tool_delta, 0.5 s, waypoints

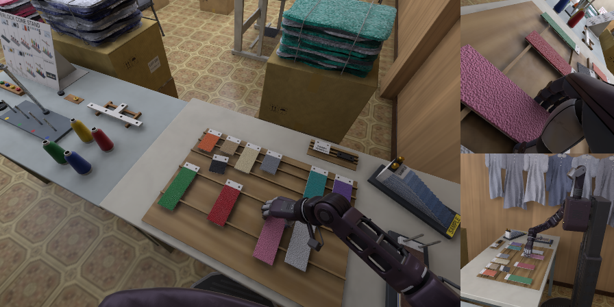R 139 637 205, 0 100 0, -90 0 44, 54, tips 13 6 105, 18 72 106, 4 73 106, -10 73 102, -24 69 92. Base. Head 15 54. Camera 1438, 0 81 58, 100 0 0

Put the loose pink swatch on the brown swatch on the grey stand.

R499491478500500500485t500511499i500493500m500496500r500498500l500500500 B500500500
